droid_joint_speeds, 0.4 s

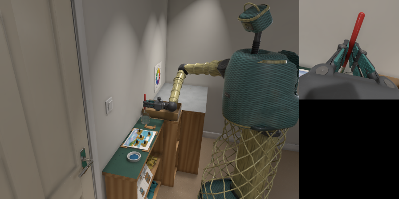R joints 51 73 88 125 -34 90 113, 658 -464 211, 87 -50 0, -50 -87 1, 12. Torso joints 795. Camera 1033 1161 944, -23 -89 -38, -97 24 1

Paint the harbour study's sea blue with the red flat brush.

[-0.04, 0.12, -0.09, -0.10, -0.09, -0.12, 0.20, 1.00, 0.001]
